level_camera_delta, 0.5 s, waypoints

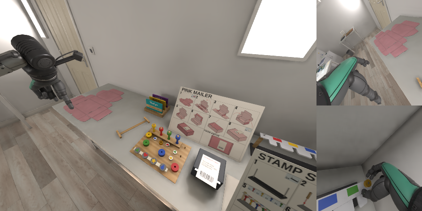R 769 441 223, 0 100 1, 98 0 20, 38, tips 17 19 125, 24 72 125, 6 72 125, -10 41 65, -22 40 58. L -388 241 367, 0 100 1, 84 0 -55, 96, tips 15 12 123, 24 -106 124, 6 -107 125, -10 -40 66, -21 -39 59. Base. Head 9 32. Camera 568, -1 58 81, 100 1 0

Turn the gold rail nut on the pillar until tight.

R501499499501428498497t498503500i500501500m500500500r500500501l500499502 L500499500t502500500i500500500m499500500r500500500l500500500 B500500500 E500500
